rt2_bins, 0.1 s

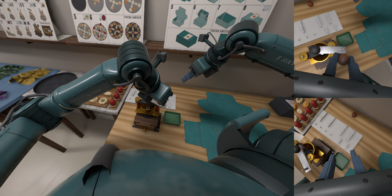R 399 -329 276, 48 14 -87, 28 -96 0, 37. L 331 -162 259, 20 -46 -87, -92 -39 0, 26. Base. Head -20 46. Camera 105 -27 530, 66 -24 -72, -34 -94 0

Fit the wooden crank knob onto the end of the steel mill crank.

0 128 128 128 128 128 128 169 129 124 127 129 127 128 254 128 128 128 128 128
